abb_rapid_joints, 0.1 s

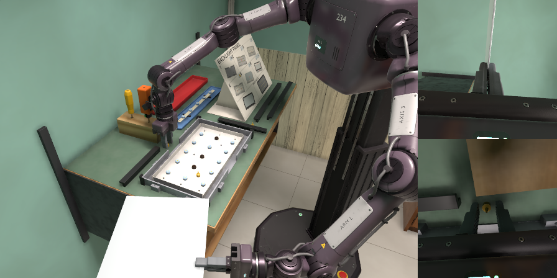R joints 72 20 -99 38 -67 1 152, 605 -241 16, 0 -1 -100, -68 -74 0, 26. L joints 36 43 -96 47 59 14 -1, 627 336 69, 94 -34 0, 0 0 100, 1. Torso joints 867. Base. Camera 723 747 755, -23 -77 -59, -96 29 -1
T_ROB_R: MoveAbsJ [71.7,19.6,-99.2,37.7,-66.7,0.8,152.3], vmax, fine, tool0;
T_ROB_R: g_MoveTo 25.9;
T_ROB_L: MoveAbsJ [35.6,42.8,-96.5,47.2,58.9,13.5,-1.1], vmax, fine, tool0;
T_ROB_L: g_MoveTo 1.4;
Set_torso [866.7];
Set_base [0.0,0.0,0.0];

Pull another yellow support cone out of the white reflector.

T_ROB_R: MoveAbsJ [72.7,21.0,-98.5,40.4,-67.9,0.1,153.2], vmax, fine, tool0;
T_ROB_L: MoveAbsJ [35.3,42.5,-96.2,46.7,59.5,13.7,-0.9], vmax, fine, tool0;
T_ROB_L: g_MoveTo 0.0;
